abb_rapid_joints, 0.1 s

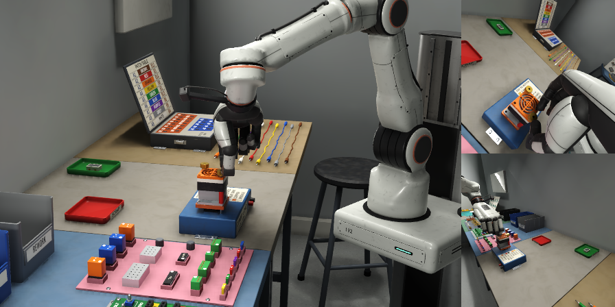R joints 4 15 93 -68 117 90, 521 -155 959, 0 0 -100, -64 -77 0, 12, tips 24 41 155, 25 87 156, 9 61 105, -14 57 94, -30 55 84. Torso joints 387. Base. Camera 1483 867 1434, -66 -69 -29, -73 69 1
MoveAbsJ [4.3,14.6,93.3,-68.3,116.6,90.0], vmax, fine, tool0;
g_MoveTo 11.6;
Set_thumb [24.3,41.4,155.4];
Set_index [25.1,87.2,156.4];
Set_middle [9.1,61.4,105.0];
Set_ring [-13.7,56.8,93.6];
Set_little [-29.9,55.3,84.5];
Set_torso [386.8];
Set_base [0.0,0.0,0.0];

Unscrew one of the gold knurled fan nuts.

MoveAbsJ [3.8,16.6,90.7,-69.2,118.2,89.3], vmax, fine, tool0;
g_MoveTo 9.0;
Set_thumb [24.3,44.4,154.4];
Set_index [25.1,90.2,156.4];
Set_middle [9.0,61.5,104.5];
Set_ring [-13.8,56.4,93.4];
Set_little [-30.2,56.0,83.6];
Set_base [-0.1,-0.1,0.0];
